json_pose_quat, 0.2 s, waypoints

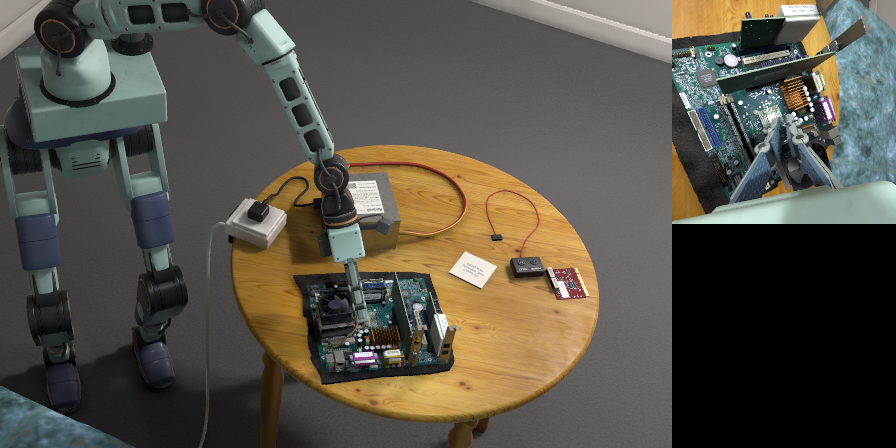R 589 419 49, 50 10 -86, 84 -28 46, 9. Camera 1751 -196 1548, -65 30 -70, 35 93 8
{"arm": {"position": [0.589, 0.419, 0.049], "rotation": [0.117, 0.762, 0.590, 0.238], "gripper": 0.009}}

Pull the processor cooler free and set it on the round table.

{"arm": {"position": [0.589, 0.416, 0.053], "rotation": [0.108, 0.763, 0.587, 0.246], "gripper": 0.000}}
